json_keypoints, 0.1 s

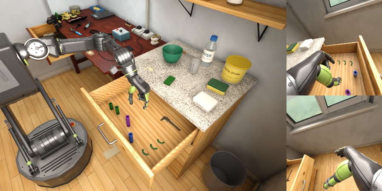R 559 -85 371, 4 77 -64, 93 -27 -26, 96, tips 15 -12 123, 21 106 124, 4 106 125, -13 107 122, -28 104 102. L 505 462 211, 15 -29 -94, -90 -43 -1, 34, tips 15 -13 124, 15 -81 126, 6 -44 74, -10 -40 66, -21 -40 59. Camera 880 182 766, -53 44 -73, 64 77 0
{"right": {"points": [554.1, -177.9, 447.2, 505.5, -69.9, 386.1, 613.1, -100.8, 355.9], "thumb": [14.9, -12.0, 123.1], "index": [21.1, 105.6, 124.2], "middle": [3.9, 106.3, 125.3], "ring": [-12.6, 106.7, 121.6], "little": [-28.2, 104.3, 102.2]}, "left": {"points": [486.6, 497.5, 324.6, 480.3, 450.7, 211.0, 529.0, 474.2, 211.5], "thumb": [14.6, -13.1, 124.5], "index": [14.8, -80.7, 125.6], "middle": [6.4, -43.7, 74.1], "ring": [-9.7, -39.8, 66.2], "little": [-20.9, -39.6, 59.5]}}

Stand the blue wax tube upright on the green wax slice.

{"right": {"points": [554.2, -177.5, 447.0, 505.7, -69.4, 386.0, 613.4, -100.3, 355.9]}, "left": {"points": [493.7, 469.3, 282.9, 492.3, 415.1, 172.5, 539.5, 440.8, 172.3], "thumb": [14.5, -12.3, 124.5], "middle": [6.4, -43.7, 73.8], "ring": [-9.8, -39.7, 66.1], "little": [-20.7, -39.6, 59.5]}}
